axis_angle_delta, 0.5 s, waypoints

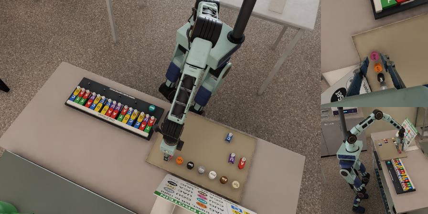R 541 284 61, 0 0 -100, -94 -35 0, 44. Base. Camera 857 513 1188, -36 -33 -87, -71 71 2

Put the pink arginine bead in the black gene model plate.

position: 0.0 0.0 -2.1; gripper: 2.2
base: 0.0 0.0 0.0
